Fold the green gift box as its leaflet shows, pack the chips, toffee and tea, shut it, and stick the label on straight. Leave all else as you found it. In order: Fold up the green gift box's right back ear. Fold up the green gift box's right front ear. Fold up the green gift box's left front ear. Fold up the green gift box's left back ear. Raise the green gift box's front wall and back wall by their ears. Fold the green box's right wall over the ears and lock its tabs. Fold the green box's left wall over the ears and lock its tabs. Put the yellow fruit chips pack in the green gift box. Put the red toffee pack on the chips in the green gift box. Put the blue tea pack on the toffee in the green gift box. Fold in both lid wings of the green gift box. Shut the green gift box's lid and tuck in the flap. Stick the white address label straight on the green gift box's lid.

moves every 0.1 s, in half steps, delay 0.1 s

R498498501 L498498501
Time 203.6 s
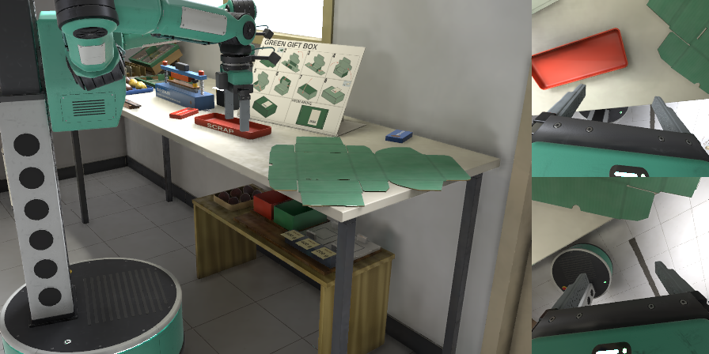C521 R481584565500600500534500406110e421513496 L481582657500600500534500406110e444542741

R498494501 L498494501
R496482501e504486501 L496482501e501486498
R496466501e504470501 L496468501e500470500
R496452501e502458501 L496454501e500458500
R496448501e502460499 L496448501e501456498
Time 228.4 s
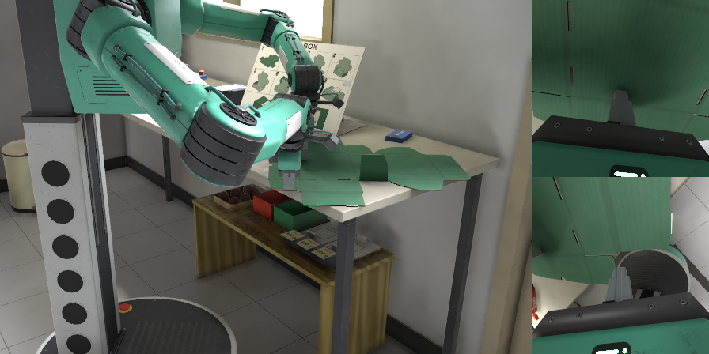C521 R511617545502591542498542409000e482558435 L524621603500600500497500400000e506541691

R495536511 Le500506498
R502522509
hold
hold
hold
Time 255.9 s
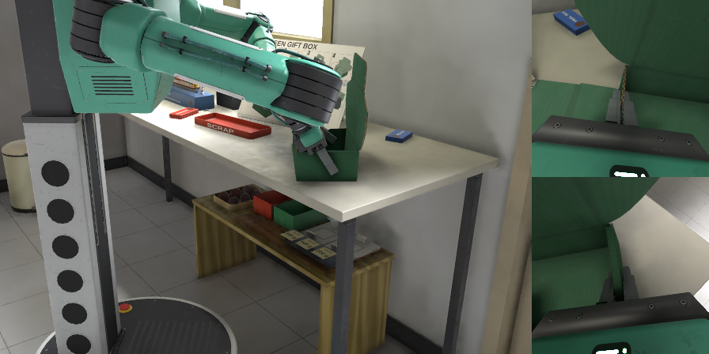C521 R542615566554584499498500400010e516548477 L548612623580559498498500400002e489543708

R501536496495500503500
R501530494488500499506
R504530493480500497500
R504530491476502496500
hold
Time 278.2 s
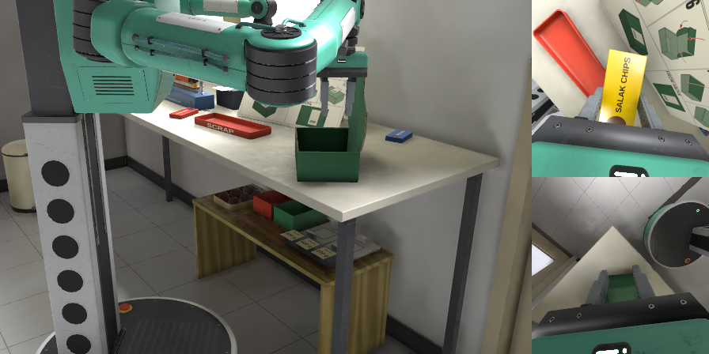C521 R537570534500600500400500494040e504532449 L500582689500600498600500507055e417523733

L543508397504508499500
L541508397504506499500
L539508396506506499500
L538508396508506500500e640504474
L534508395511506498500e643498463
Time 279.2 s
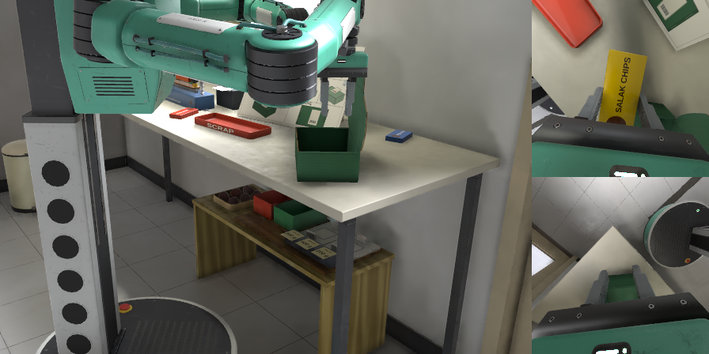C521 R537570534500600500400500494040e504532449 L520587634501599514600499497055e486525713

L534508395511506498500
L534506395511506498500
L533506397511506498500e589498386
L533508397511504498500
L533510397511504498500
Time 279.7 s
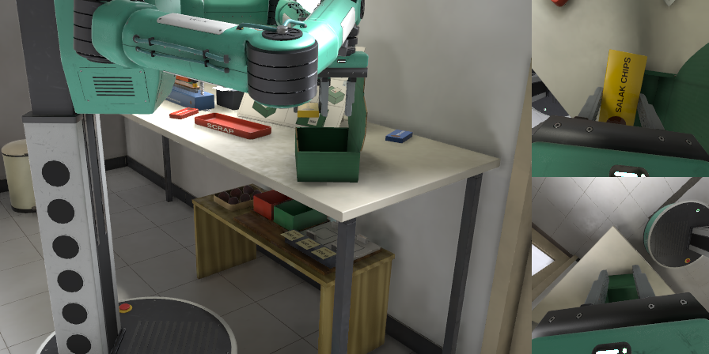C521 R537570534500600500400500494040e504532449 L530589606502597525600500492055e512526684

L530534417508504500500
L528568445506504499500
L523590475
L516596494e503546478
L512586503
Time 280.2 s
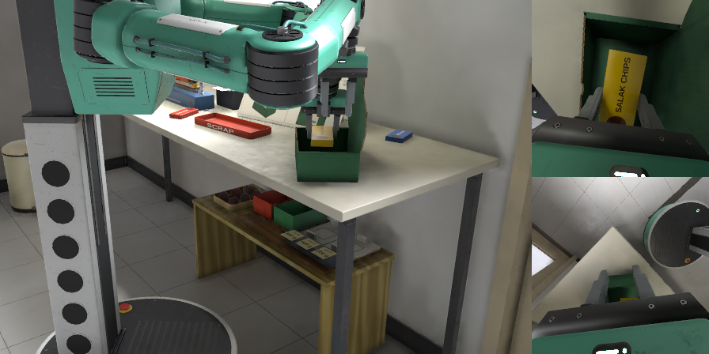C521 R537570534500600500400500494040e504532449 L537607593503595530599500490055e519536667

L505564503
L501548502
L500540502500500500515
L500526502
L498510501
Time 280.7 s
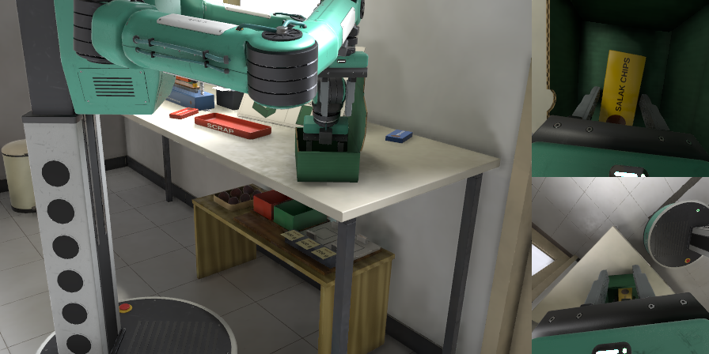C521 R536570534500600500400500494040e504532449 L538620593503595530599500490070e519543665

hold
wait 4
L500500502
L499500504
hold
hold
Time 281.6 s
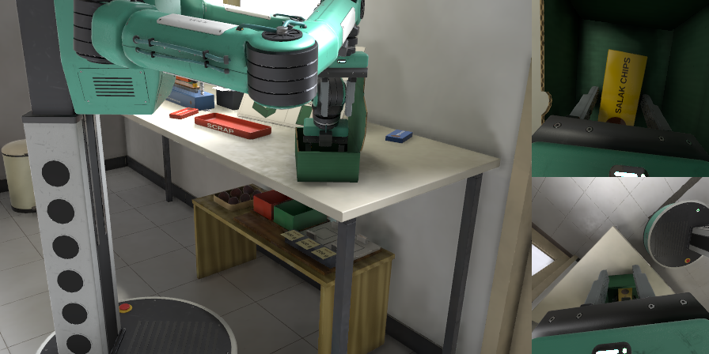C521 R537570534500600500400500494040e504532449 L538621593503596529599500490070e518543666

hold
L498472501
L495444503496500499500e501466513
L491416510485502501500
L486404517474504504500
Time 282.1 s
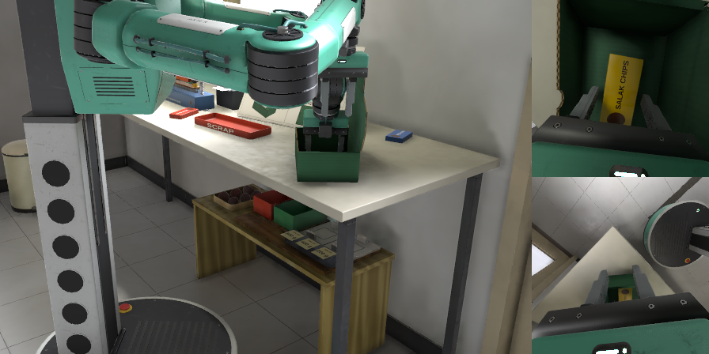C521 R537570534500600500400500494040e504532449 L537611594503597525599500489070e518537670

L483396527466504504500
L479400534466504504500
L471426559474504504500
L466458582485506503500e430484600
L461482600494506501500e424486595
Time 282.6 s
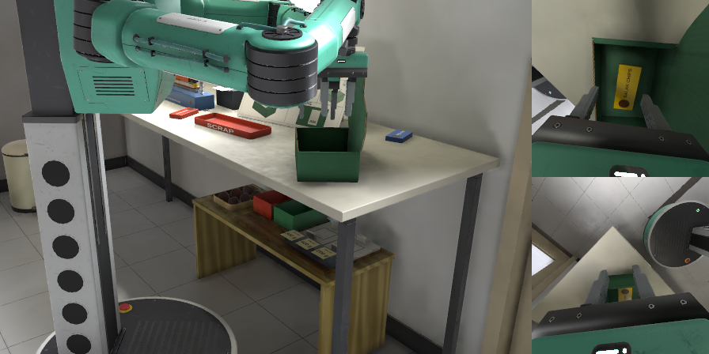C521 R537570534500600500400500494040e504532449 L531589607500600501599500485070e504530696

L460496606498506501500e416490591
L458502607500506502500
L460500606502506500500
L461500604502506500500
L461500604
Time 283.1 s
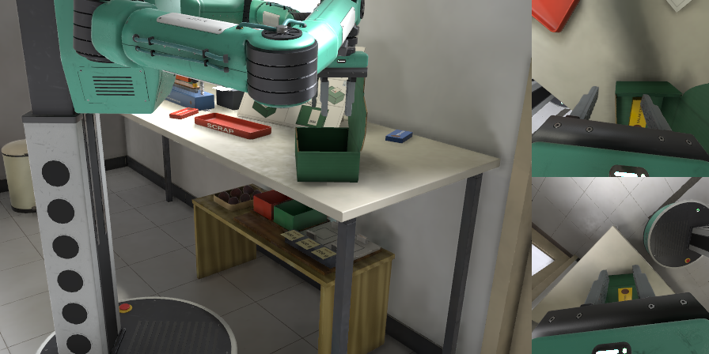C521 R536570534500600500400500494040e504532449 L521589635500600500598500479070e479528718

L460500606502504500500
L460500606502506500503
L459500603500506500500
L457500601500506500500
L453500602500506500500
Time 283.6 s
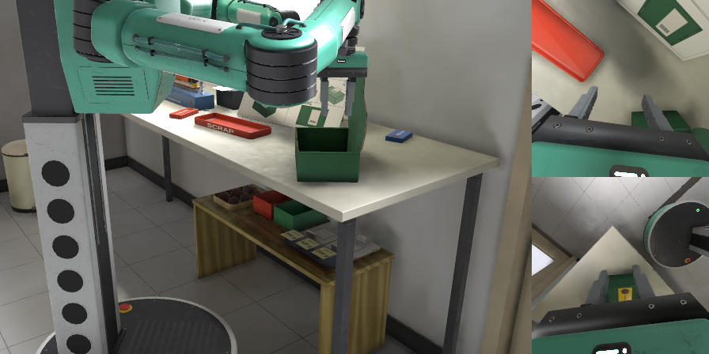C521 R536570534500600500400500494040e504532449 L511590663500600500597500475073e447526731

L447502598502506500500
L442504595502506500500
L437504592502506500500
L431504588500506500500e382486494
L426504585500506500503e380492485
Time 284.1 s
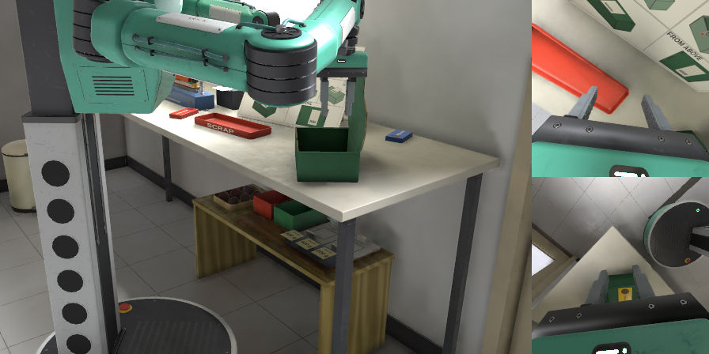C521 R537570534500600500400500494040e504532449 L495591689500600500595500469073e414521733

L423506580500506500500
L418508575502506500500
L413508570502506500500
L412508567500506500500e395484458
L408510566500508500500e405486452
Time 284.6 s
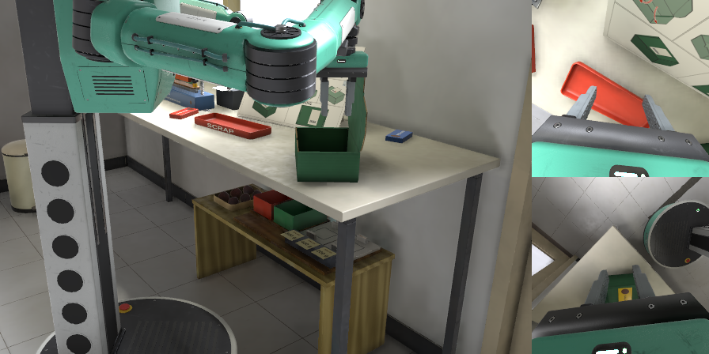C521 R537570534500600500400500494040e504532449 L474593709501600500593499464076e383517724

L405512561502508500500e409484449
L402512555502506500500e415482444
L401514550500506500503e423480444
L397518543500506502500e426488441
L395518536500506500500
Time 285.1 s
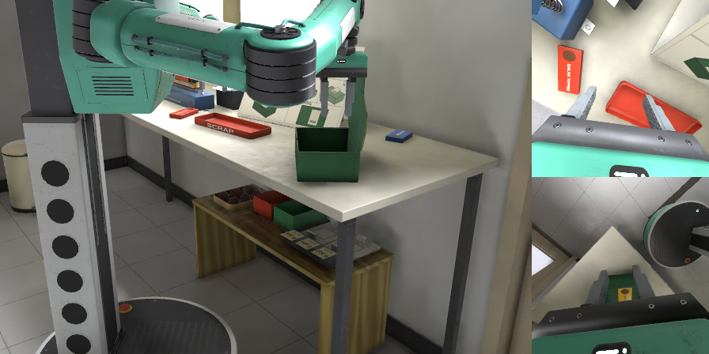C521 R537570534500600500400500494040e504532449 L448598724500600500591500458079e361513709

L396520530502504500500
L401518526502504500500e455470446
L417518519e473456460
L441512515500502500500e495452480
L468504507e498468489
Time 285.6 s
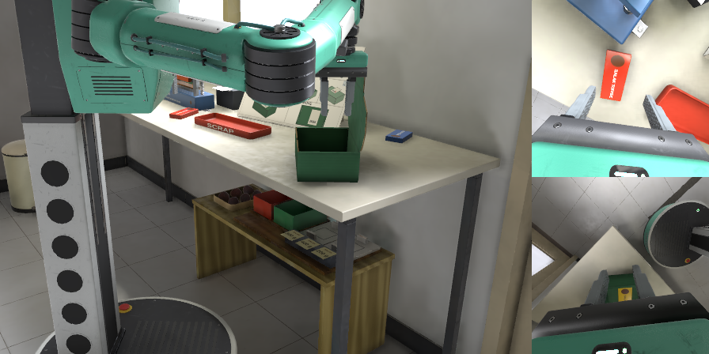C521 R536570534500600500400500494040e504532449 L425603731500600500589500455079e350504696

L487500501e499488496
hold
hold
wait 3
L499498496
hold
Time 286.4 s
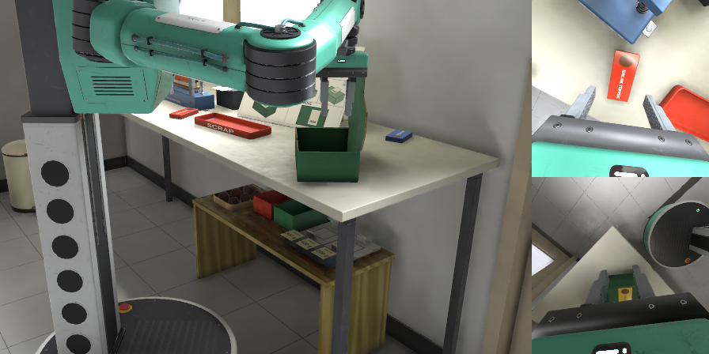C521 R537570534500600500400500494040e504532449 L424603731500600500589500454079e350503696

L499498498
hold
hold
L501518502500502500500e520490519
L503538505500504500500e535480533
L505548505500504500500e545480542
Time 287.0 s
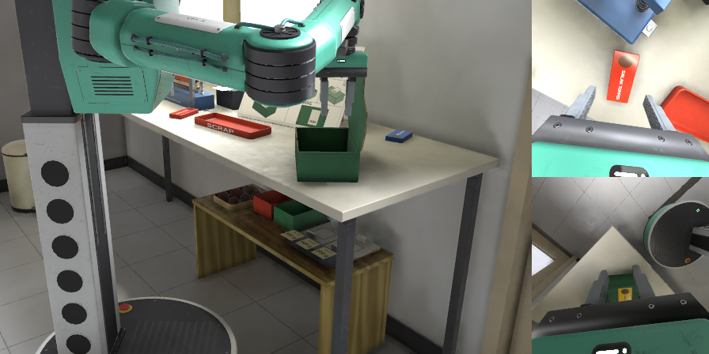C521 R536570534500600500400500494040e504532449 L424607731500600500588500453079e354501699

L503550505500504500500e544486539
L501546502e533498533
L500540500
L498532500
L499528498500500500497
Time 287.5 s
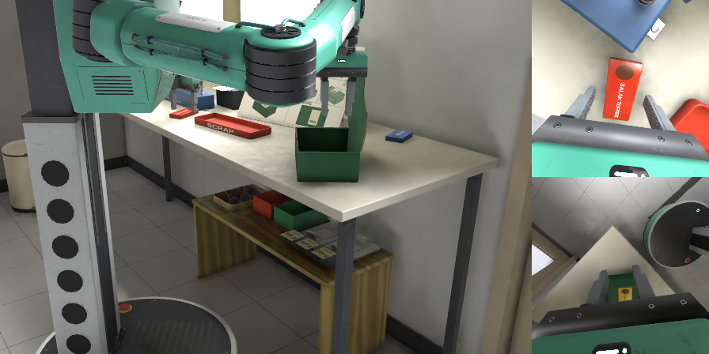C521 R536570534500600500400500494040e504532449 L425619732500600500588500452079e361501707

L499516498
hold
L499500498
hold
L498498500500500500497
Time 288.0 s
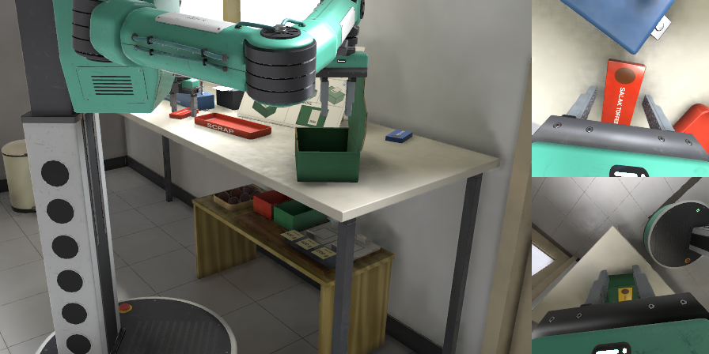C521 R536570534500600500400500494040e504532449 L425621732500600500588500452076e362502708

hold
L499498498500500500497
L499498498
L499498498500500498497
hold
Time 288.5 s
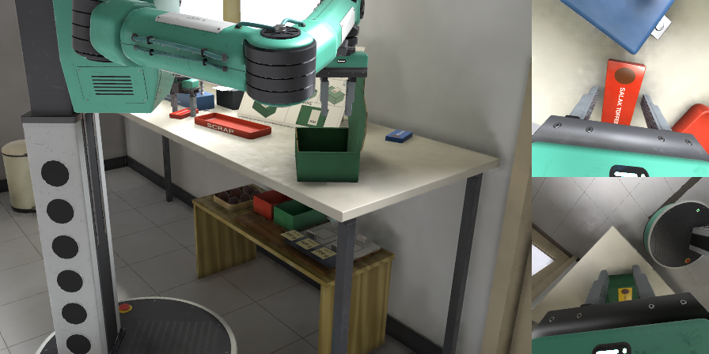C521 R537570534500600500400500494040e504532449 L425621732500600500588500452067e362502708

L499498498500500500497
hold
L498498500500500500497
L498498500
L498498500502500500497
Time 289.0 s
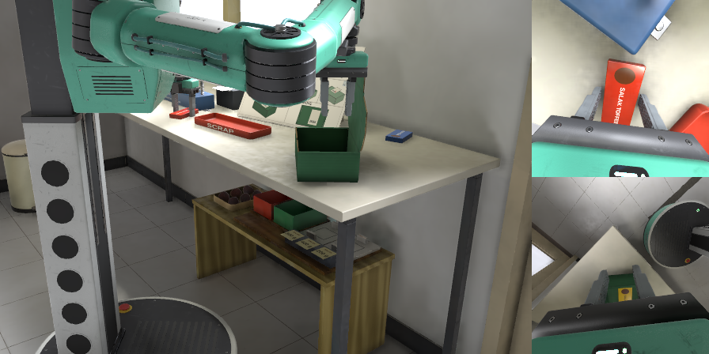C521 R537570534500600500400500494040e504532449 L425621732500600500588500452061e362502708

hold
L499498498500500500497
hold
L499498498500500500497
hold
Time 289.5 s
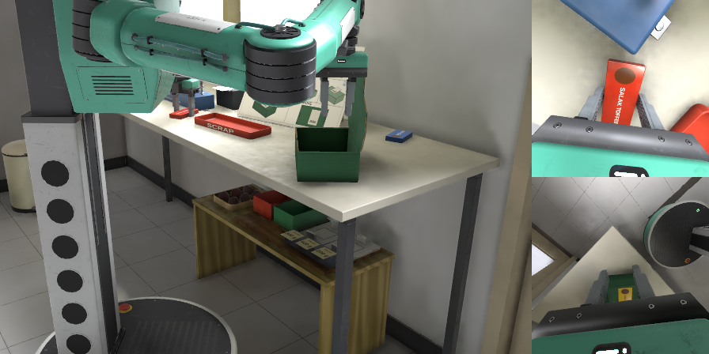C521 R536570534500600500400500494040e504532449 L425621732500600500588500452052e362502708

L498498500500500500497
L498498500
L498498500500500500497
hold
L499492498
L499470498e489490487
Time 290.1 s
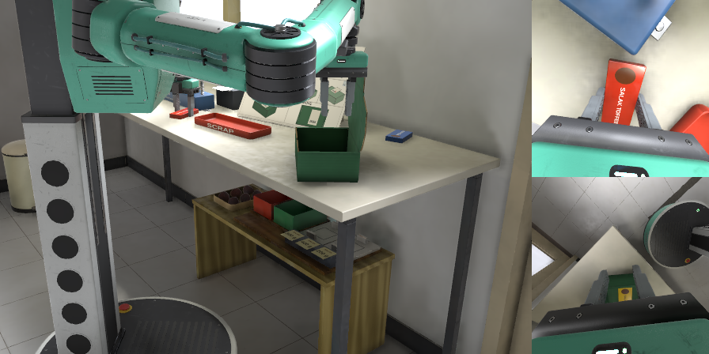C521 R537570534500600500400500494040e504532449 L425621732499600500587500452049e362502708

L501442496e477478474
L512418493
L530410487500498498500
L561426478500494500500
L585450471500494500500e536500531
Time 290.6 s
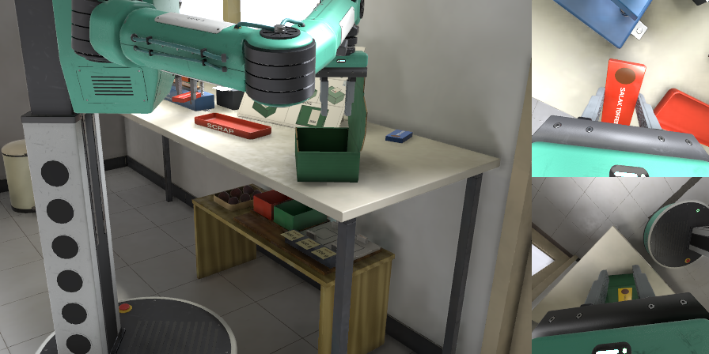C521 R536570534500600500400500494040e504532449 L432603730500600500589500453049e360494704

L601466467500494500500e548514547
L600472462500492500500e556518550
L595474455500492500500e560522551
L595476447500494498500
L594480443500494498500
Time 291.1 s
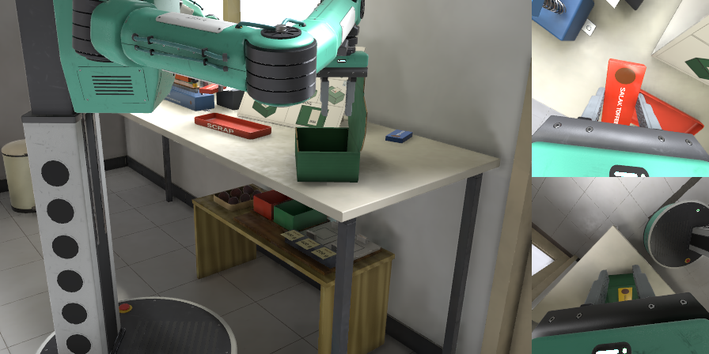C521 R537570534500600500400500494040e504532449 L459595719500600500591500459049e375499716

L589484437500494500500
L588484435500492500500e585540547
L586486432500492498500e586546543
L583486428500494498500
L580486425500494500500
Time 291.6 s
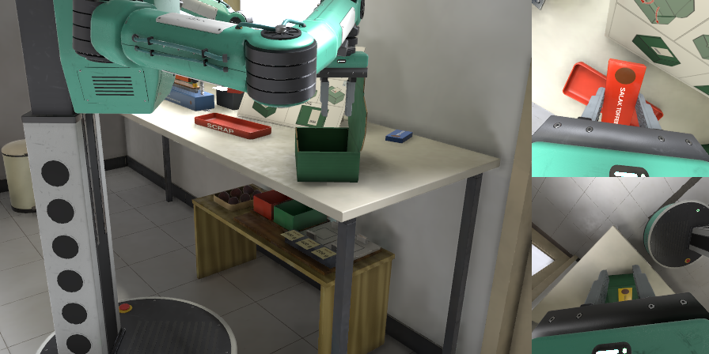C521 R537570534500600500400500494040e504532449 L482592702500600501594501465049e397509728

L577488420498494500500
L572492416499494498500
L567492411500492498500
L561492408500492500500
L556494403500494500500
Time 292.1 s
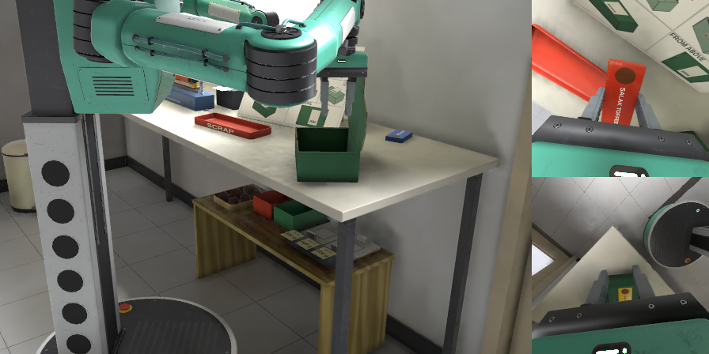C521 R536570534500600500400500494040e504532449 L501590680500600500596500471049e427522734

L551496401500494500500
L545496398500494498500e622542480
L541496397500494498500e620540471
L538496394500494500500e622540462
L534500393498494500500
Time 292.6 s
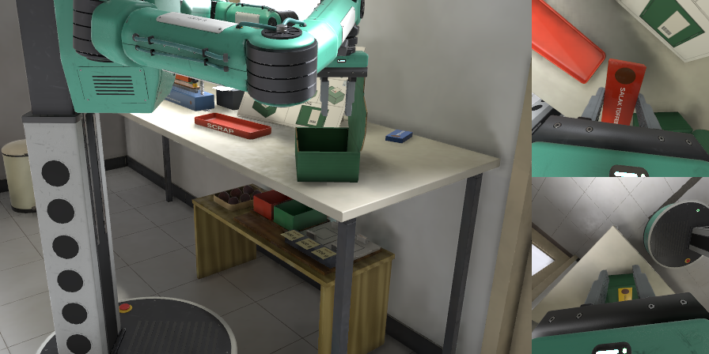C521 R536570534500600500400500494040e504532449 L514590653499600500597501477049e458534727

L534500393500494500500
L532498393500494500500
L532498393500494500500
L532498393499494498500
L534498393499494498500e594520416
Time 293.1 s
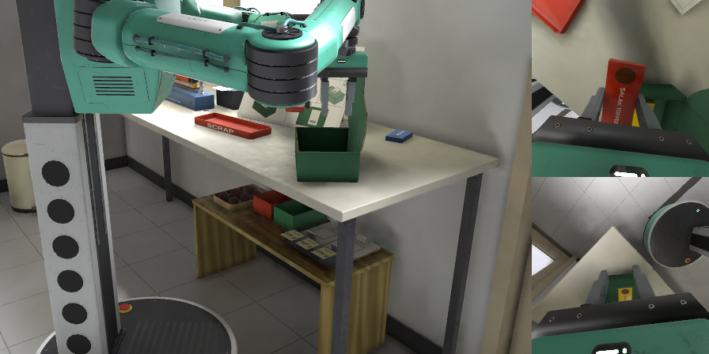C521 R537570534500600500400500494040e504532449 L523590625500600500598501483049e487543710

L534498395500494500500e589512412
L532498393500494500500
L533506397500494500500
L533528413499494498500
L531554433499496498500
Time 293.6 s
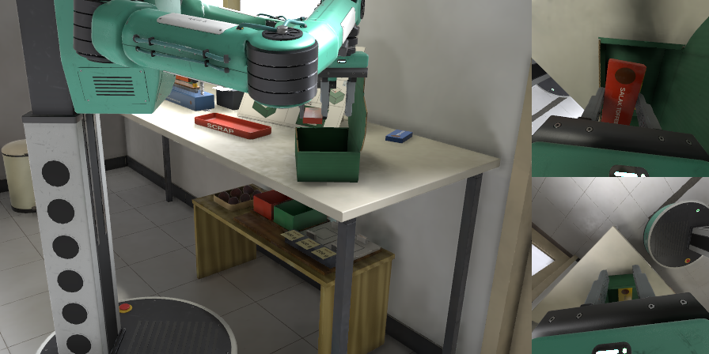C521 R537570534500600500400500494040e504532449 L533593598499600500599501488049e507548687

L523576464
L517584488
L512574503e491530496
L505554503e494516499
L501542502e494516499
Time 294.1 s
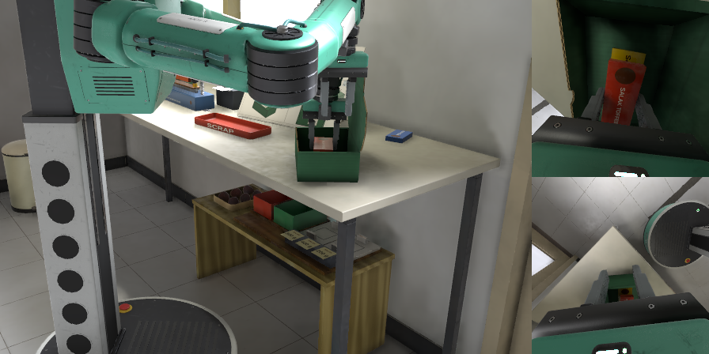C521 R537570534500600500400500494040e504532449 L537612593500600500599500489049e507556681

L500534502500498500513
L498520501
L498504501500500500500
hold
hold
hold
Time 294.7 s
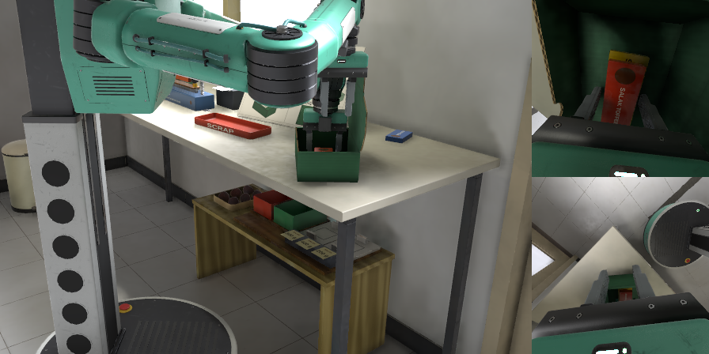C521 R537570534500600500400500494040e504532449 L537617593500600500599500489062e507558681

hold
hold
L498498501
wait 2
L498494501
L498474501
L496448501
L490422506500504500500
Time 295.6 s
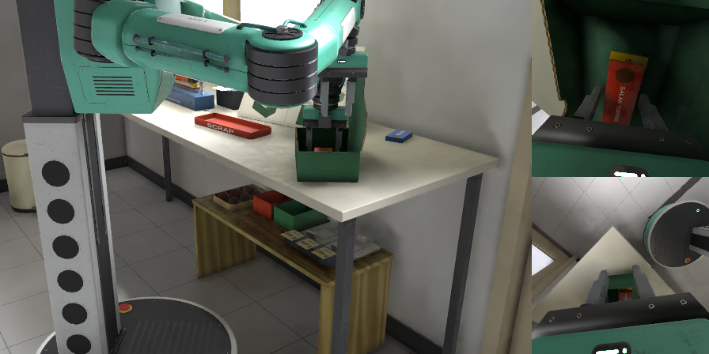C521 R537570534500600500400500494040e504532449 L537611594500600500599500489062e507556682

L486406515500506500500e506454518
L483400529500508500500
L481408543500512500500
L485436570500516500500
L492466595500520500503
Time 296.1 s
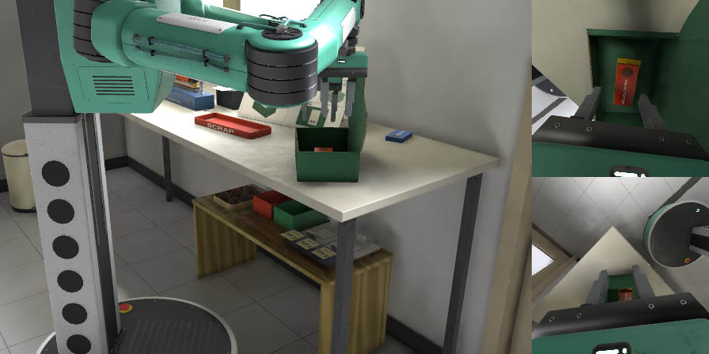C521 R536570534500600500400500494040e504532449 L534589603500600500598500480062e504545691

L495484608500522500500
L495490608500524500500
L496492608502524500500e431474572
L499492607502522500500
L508492605502522500500
